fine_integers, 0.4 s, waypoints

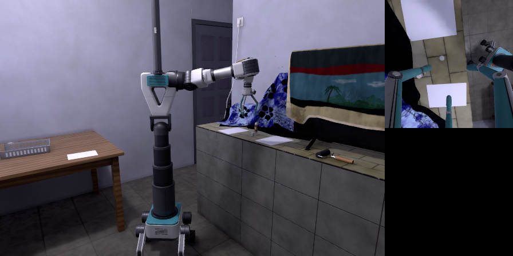R 278 -619 1069, 0 1 -100, 2 100 1, 105, tips 0 -58 200, 51 30 200, -51 30 200. Base. Camera -1641 -315 1403, 97 6 -22, 5 -100 -2
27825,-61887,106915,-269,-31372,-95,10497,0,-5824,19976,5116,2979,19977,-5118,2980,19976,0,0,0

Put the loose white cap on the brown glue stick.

27149,-64742,102784,-542,-31369,26,7037,0,-3903,19976,3497,1989,19976,-3499,1990,19975,9,-18,2
